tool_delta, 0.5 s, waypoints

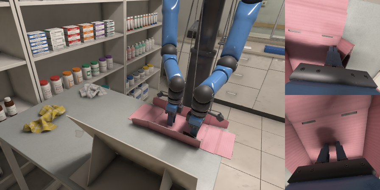R 179 604 777, 0 100 0, 49 0 87, 25. L 262 581 648, 0 100 0, -52 0 -85, 1. Base. Camera 1439, 2 50 87, 100 -4 0

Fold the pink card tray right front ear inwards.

R501500510500500501501 L523484495500500500505 B500500500
